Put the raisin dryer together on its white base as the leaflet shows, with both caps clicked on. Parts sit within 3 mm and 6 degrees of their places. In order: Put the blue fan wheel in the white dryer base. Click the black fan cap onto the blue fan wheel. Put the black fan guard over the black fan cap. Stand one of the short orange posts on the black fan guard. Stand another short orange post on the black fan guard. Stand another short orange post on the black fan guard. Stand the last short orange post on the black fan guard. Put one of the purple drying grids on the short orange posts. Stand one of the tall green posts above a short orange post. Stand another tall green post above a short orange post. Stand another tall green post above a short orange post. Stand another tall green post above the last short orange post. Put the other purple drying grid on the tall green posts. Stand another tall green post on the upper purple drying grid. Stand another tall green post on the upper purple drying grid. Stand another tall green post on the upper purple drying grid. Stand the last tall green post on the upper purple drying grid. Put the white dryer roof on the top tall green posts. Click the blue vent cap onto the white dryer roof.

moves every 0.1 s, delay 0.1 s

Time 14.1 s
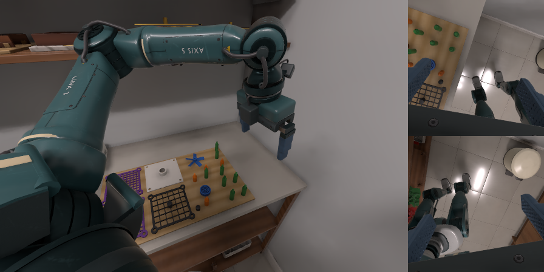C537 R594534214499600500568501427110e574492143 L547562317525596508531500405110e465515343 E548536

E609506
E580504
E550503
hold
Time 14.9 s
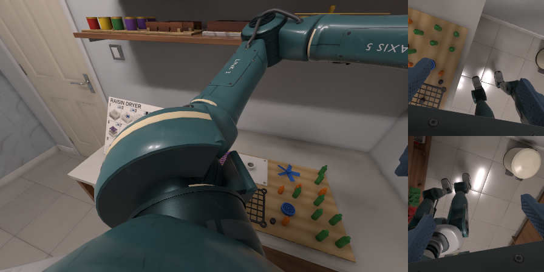C538 R575534167499600501523501403110e522491115 L585561281526596495480500402110e526514343 E577538

hold
L506501508500497500500
L514502516500493500500
L522504527500488499500
L527506534500485499500
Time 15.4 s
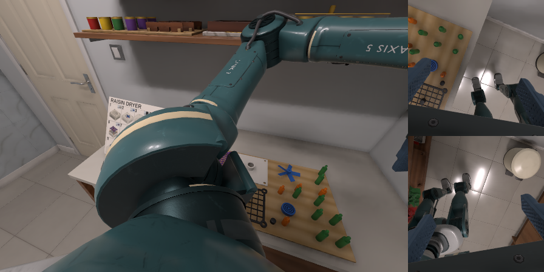C538 R575534167499600501523501403110e523491115 L588562285526596496487500401110e526515344 E577538

L527509539500482499500
L526512540500481499500
L522515540500481498500
L518519539500481498460
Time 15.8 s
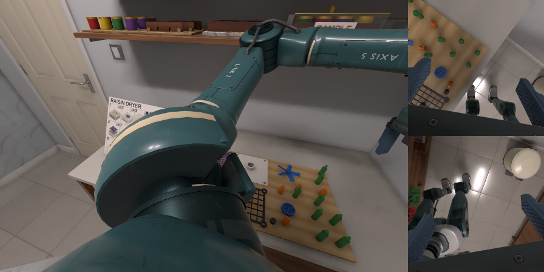C538 R575534167499600501523501403110e522491115 L600567303528596504516500401110e526519346 E577538

L514521539501481499460e496507505
L511524538501481499460e497506504
L507527538501481499460
L502531537501481499460
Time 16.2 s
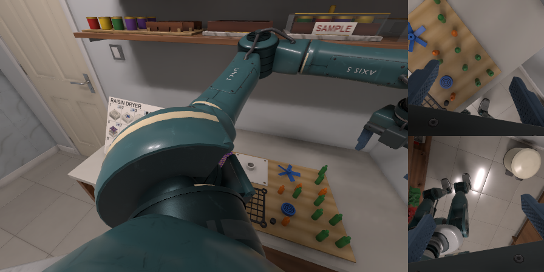C538 R575534167499600501523501403110e522491115 L605577320527596512542500409082e524523348 E577538

L498534537501481499460
L495537536501481498462
L491539535501481499500
L488541534501481499500
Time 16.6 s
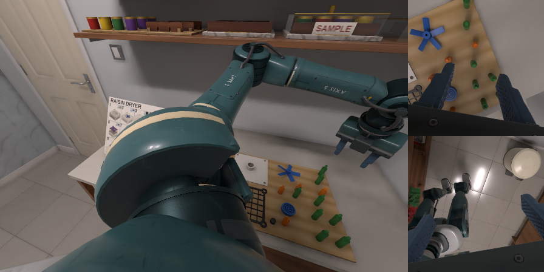C538 R575534167499600501523501403110e522491115 L603590333524595519563500422050e522528351 E577538

L487542533501482499500
L487542534501481499500
L487542534501481499500e495513504
L487541534501481499500
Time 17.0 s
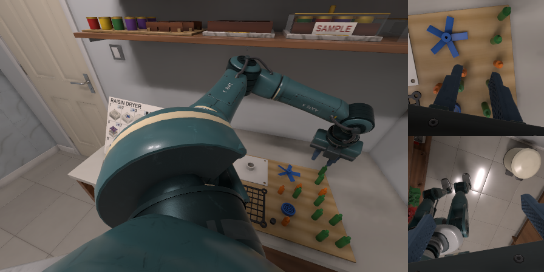C538 R575534167499600501523501403110e522491115 L598607347519595526582500442035e519535354 E577538

L488539532501482499500
L489536528501484500500
L491529523501488500500
L494520516501491500500
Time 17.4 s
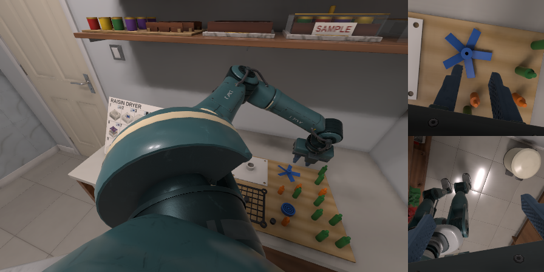C538 R575534167499600501523501403110e522491115 L592625361511594532594500465035e518542354 E577538

L497510508
L499503502
hold
hold
hold
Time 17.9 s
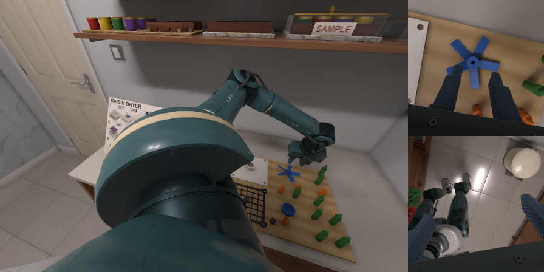C538 R575534167499600501523501403110e522491115 L591627363510594533595500469035e519543354 E577538

hold
Le502491499
Le506485496
Le508481495
Le509481494
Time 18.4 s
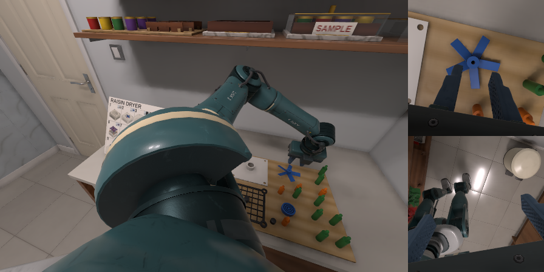C538 R575533167499600501523501403110e523491115 L591627363510594533595500469035e520541354 E577538

Le508483494
Le508486494
hold
hold
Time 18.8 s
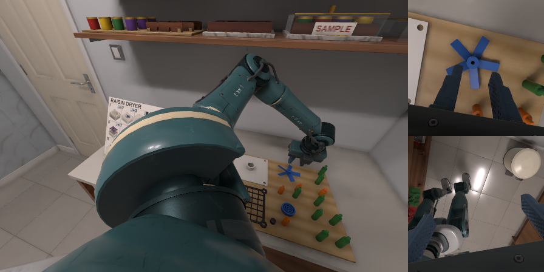C538 R575534167499600501523501403110e522491115 L591627363510594533595500469035e524534351 E577538

hold
L500507503e498508502
L500515506e497515503
L499522508500499499500e500519502
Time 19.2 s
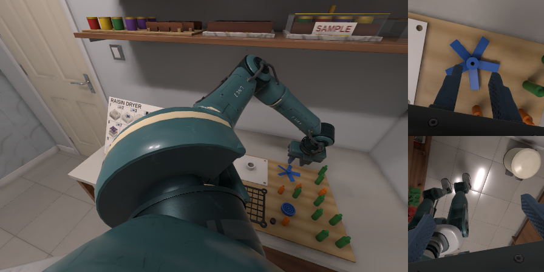C538 R575534167499600501523501403110e523491115 L591630364510594533595500469035e524537352 E577538

L500524508e501520501
L500525506e501522501
Re500499500 L500522504e500521500
L500518501e499518500
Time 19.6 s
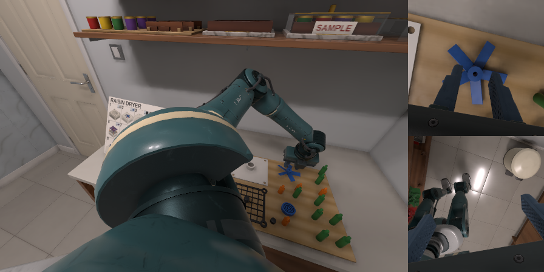C538 R575533167499600501523501403110e522491116 L591640366511594533595500470035e524545352 E577538

L500513500
L500508500
hold
hold
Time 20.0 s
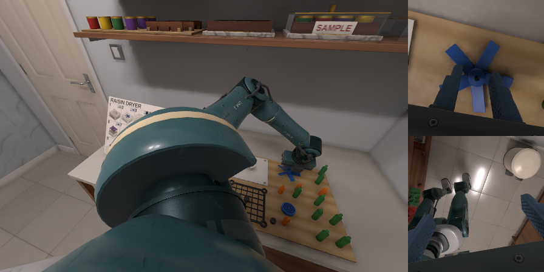C538 R575533167499600501523501403110e522491116 L591643366511594533595500470035e524548352 E577538

hold
L500500500499500500465
hold
hold
hold
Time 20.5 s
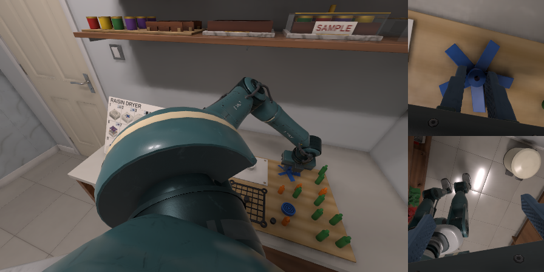C538 R575533167499600501523501403110e522491116 L591643366511594532595499470022e524548352 E577538

hold
hold
L500494500
L500485500
L494479506500499500500
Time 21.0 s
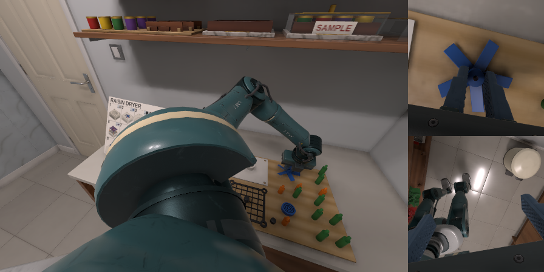C538 R575533167499600501523501403110e522491116 L591642366511594532595499470021e524548352 E577538

Re500499500 L483479518500496500500e476496512
L472483531500493500500e468498514
L465488539500491500500e465497514
L464491539500491500500
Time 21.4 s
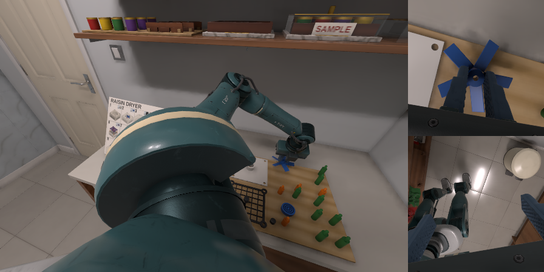C538 R575534167499600501523501403110e522492115 L583634375509594533597499476021e515546356 E577538

L466492537500492501500
L471492532500493501500
L478495524500495501500
L487497515501497500500
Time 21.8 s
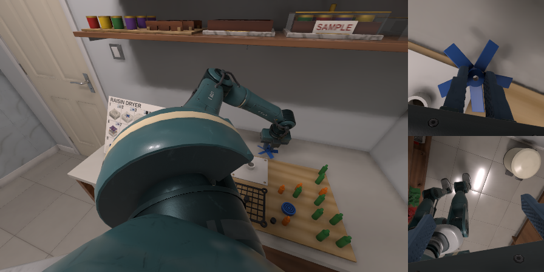C538 R575533167499600501523501403110e522491116 L569630389505594533599500487021e502544360 E577538

L494498506501498500500
L499500501
hold
hold
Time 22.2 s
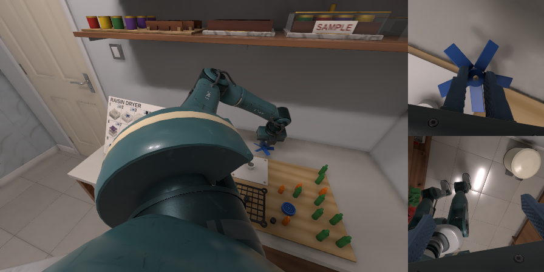C538 R575533167499600501523501403110e522491116 L567630392504594534599500490021e499544360 E577538

B497502500
B488507501
B476515501
B464523502
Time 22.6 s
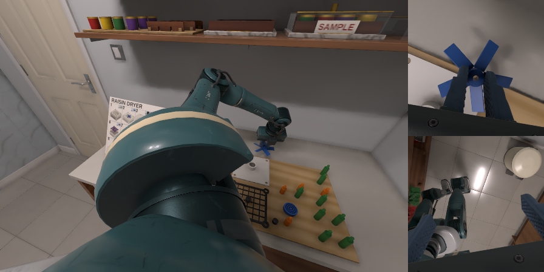C538 R575533167499600501523501403110e521491116 L566630392503594534599500490021e498544360 E577538

B456528502
B450532503
B448533503
B449532502
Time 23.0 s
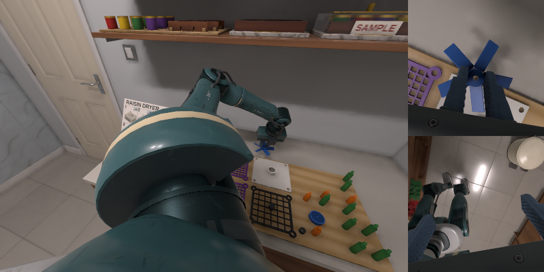C538 R575533167499600501523501403110e525491115 L567630392504594534599500490021e503544359 E577538

B453529502
B461524502
B473517502
B486509501
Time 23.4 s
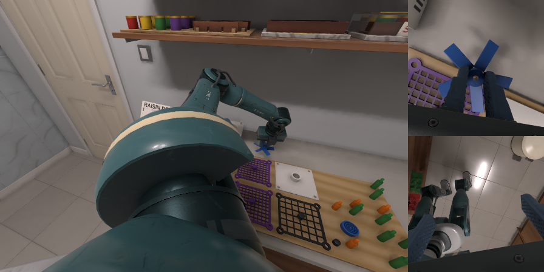C538 R575532167500600500523500403110e523491115 L567630392504594534599499490021e500544360 E577538

hold
hold
hold
hold
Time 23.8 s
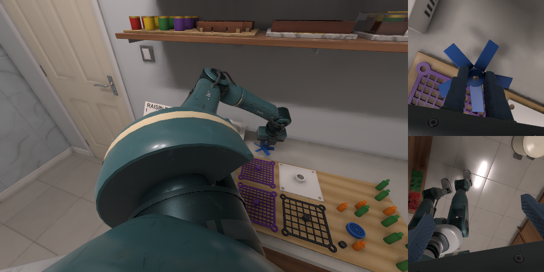C538 R575533167499600501523501403110e522491116 L567630392504594534599500490021e499544360 E577538

hold
hold
hold
L499492501
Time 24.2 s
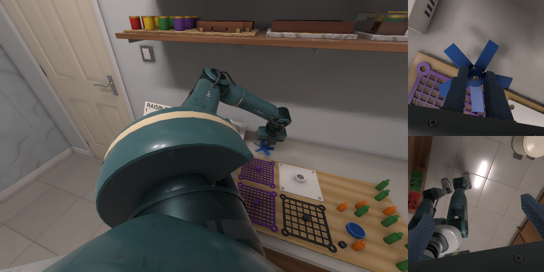C538 R575533167499600501523501403110e522491116 L567630392504594534599500490021e499544360 E577538

L496484505500499500500
L488479514500497500500
L479480523500495500500
L471483531500493500500
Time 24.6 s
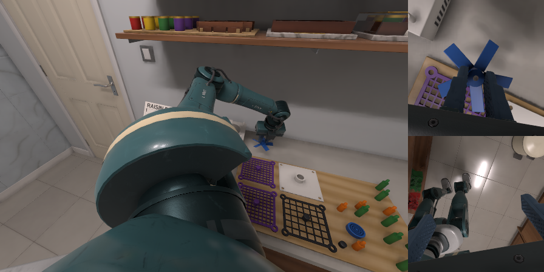C538 R575533167499600501523501403110e522491116 L564623396503594534600500492021e496543361 E577538

L468486535500492500500
L467490536500492500500
L466493537500492500500
L466499537500492501500
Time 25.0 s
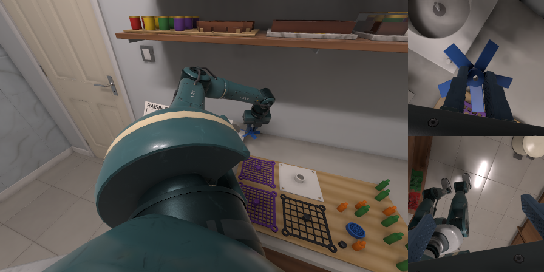C538 R575533167499600501523501403110e522491116 L550618410499594534600500503021e487543361 E577538

L467503537500492501500
L469506534501492500500
L472507531501493500500
L479506524501494500500
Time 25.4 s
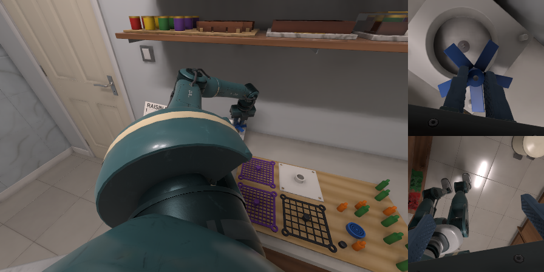C538 R575533167499600501523501403110e522491116 L536619424495594534599500515021e484544361 E577538

L486505516500496500500
L493503508
hold
hold
